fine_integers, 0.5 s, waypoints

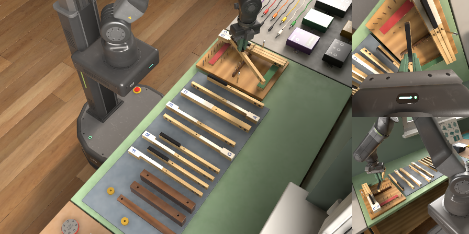R 483 274 140, 2 -1 -100, 52 86 0, 10. Base. Camera 918 -766 1258, -33 45 -83, 81 59 -1
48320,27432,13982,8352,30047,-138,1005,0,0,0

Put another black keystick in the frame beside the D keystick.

46497,33894,13239,-51,31085,73,21,-1,-2,-3
